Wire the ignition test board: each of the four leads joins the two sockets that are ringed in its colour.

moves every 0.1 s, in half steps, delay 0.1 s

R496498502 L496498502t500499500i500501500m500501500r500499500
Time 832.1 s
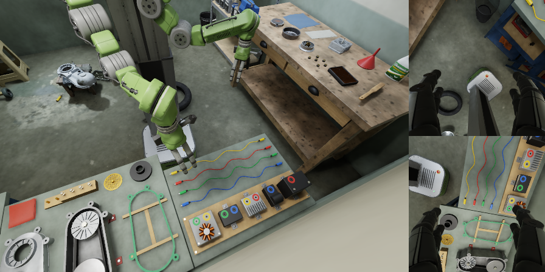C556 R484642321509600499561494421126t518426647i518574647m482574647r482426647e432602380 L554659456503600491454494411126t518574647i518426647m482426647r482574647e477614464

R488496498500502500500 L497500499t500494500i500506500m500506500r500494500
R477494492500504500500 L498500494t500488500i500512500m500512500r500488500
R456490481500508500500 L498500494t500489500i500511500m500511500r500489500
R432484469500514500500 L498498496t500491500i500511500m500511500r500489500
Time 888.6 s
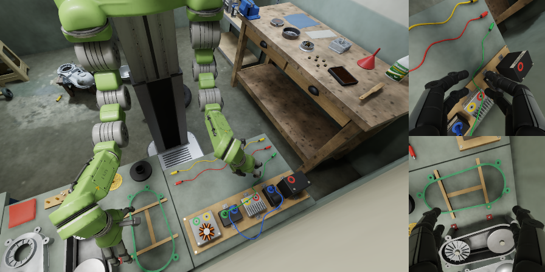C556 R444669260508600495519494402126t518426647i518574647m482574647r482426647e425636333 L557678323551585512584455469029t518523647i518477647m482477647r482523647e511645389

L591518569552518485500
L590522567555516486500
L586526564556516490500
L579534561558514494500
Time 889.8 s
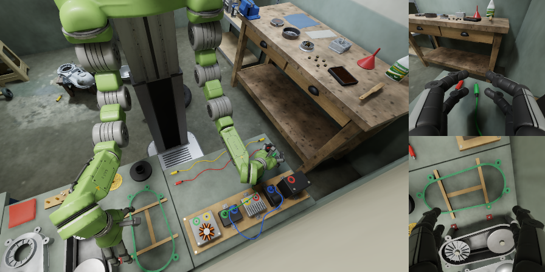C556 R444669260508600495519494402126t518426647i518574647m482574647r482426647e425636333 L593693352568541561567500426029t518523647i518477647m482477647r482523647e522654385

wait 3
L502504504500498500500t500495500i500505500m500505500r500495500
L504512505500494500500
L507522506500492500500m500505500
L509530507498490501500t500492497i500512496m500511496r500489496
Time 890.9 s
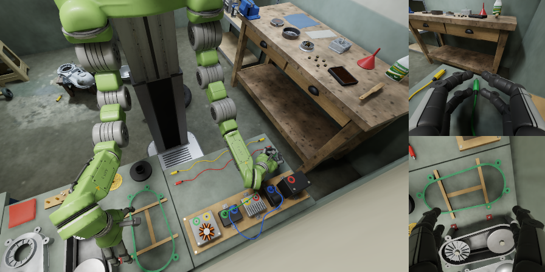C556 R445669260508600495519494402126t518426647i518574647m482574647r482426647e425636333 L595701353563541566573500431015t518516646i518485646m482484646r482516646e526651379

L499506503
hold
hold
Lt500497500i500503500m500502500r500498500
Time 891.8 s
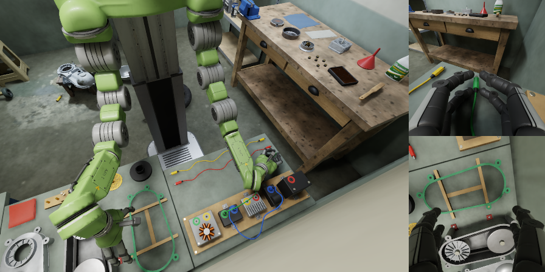C556 R444669260508600495519494402126t518426647i518574647m482574647r482426647e425636333 L595703353563541566573500431007t518511647i518488647m482487647r482513647e527651378

Lt500495500i500506500m500505500r500495500
Li500505500m500501500r500497500
Lt500491495i500514493m500514493r500486493
Lt500486492i500520488m500521489r500479489
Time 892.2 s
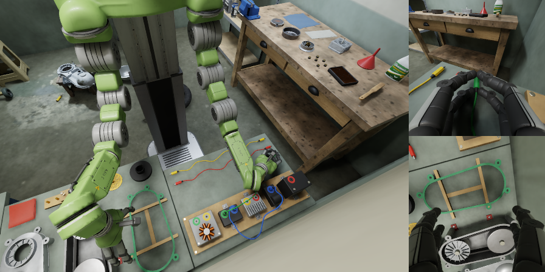C556 R444669260508600495519494402126t518426647i518574647m482574647r482426647e425636333 L595703353563541566573500431000t518506647i518492648m482489647r482510647e527651378

Lt500483491i500524486m500525487r500475487
Lt500471481i500540470m500541471r500459471
Lt500463471i500548455m500550456r500451456
Lr500451456
Lt500465472
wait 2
L497492499494500500500
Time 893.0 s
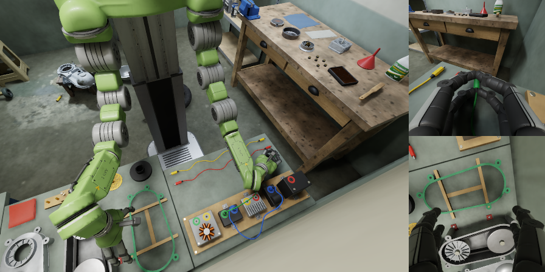C556 R444669260508600495519494402126t518426647i518574647m482574647r482426647e425636333 L595703353563541566573500431000t518503645i518494646m482491646r482508646e527651378

L494484496486498502500
L483470490474498500500
L470458480463496500500
L453450469455494501500
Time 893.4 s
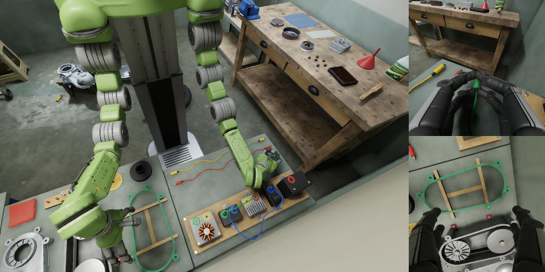C556 R445669260508600495519494402126t518426647i518574647m482574647r482426647e425636333 L593700351562548562573493432000t518503645i518494646m482491646r482508646e525652382

L439450460453492502500
L425454453454490504500
L416458448457490505500
L409464446459488506500
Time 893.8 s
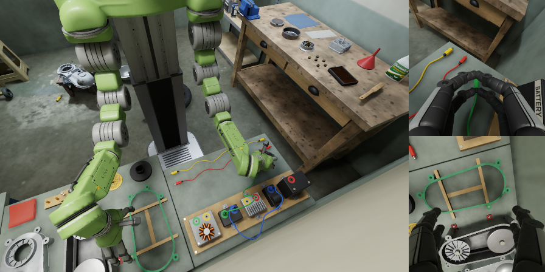C556 R444669260508600495519494402126t518426647i518574647m482574647r482426647e425636333 L583691343559565547576474440000t518503645i518494646m482491646r482508646e519650387

L405468446462488507500
L402470445463488509500
Re501498497 L401474443465488510500e473478487
L401478441465488510500
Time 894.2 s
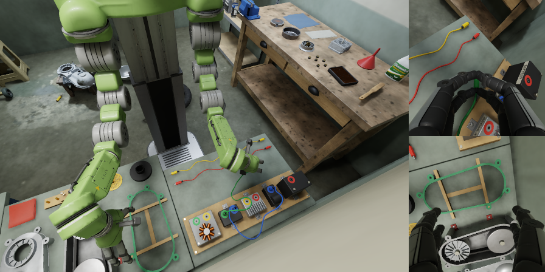C556 R444669260508600495519494402126t518426647i518574647m482574647r482426647e425636333 L560683329553581527582460459000t518503645i518494646m482491646r482508646e512645387

L401480441466486512500
L400482439467486514500
L402484438467486514500
L404486438467486515500
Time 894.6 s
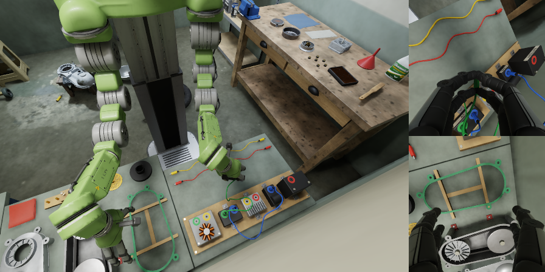C556 R444669260508600495519494402126t518426647i518574647m482574647r482426647e425635333 L538679315544589510588459477000t518503645i518494646m482491646r482508646e506641385

L405488437466486518500
L408490432463484521500
L411494430462482524500
L422500430461480527500
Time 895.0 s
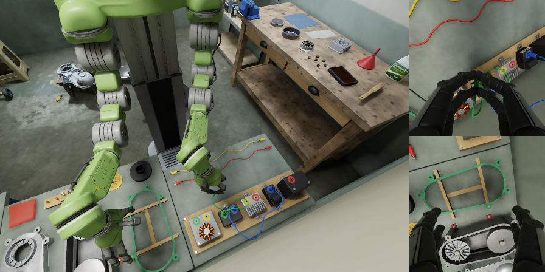C556 R444669260508600495519494402126t518426647i518574647m482574647r482426647e425635334 L519677302535594494593465494000t518503645i518494646m482491646r482508646e501637381

L435504431460480529500
L456506438464482528500
L473508448469484525500
L488506466475490519500
